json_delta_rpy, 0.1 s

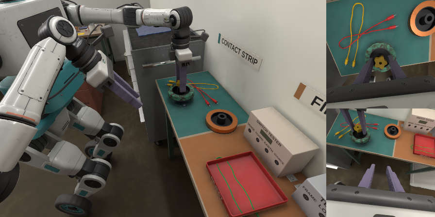R 433 -132 856, 48 20 -85, 38 -93 0, 39. L 571 70 780, 0 0 -100, 27 -96 0, 50. Base. Camera 583 -552 1176, -12 76 -64, 99 9 -7

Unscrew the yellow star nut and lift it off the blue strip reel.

{"left": {"position": {"x": 0.6, "y": 0.2, "z": 0.1}, "rotation": {"roll": -0.1, "pitch": 0.0, "yaw": -11.5}}}
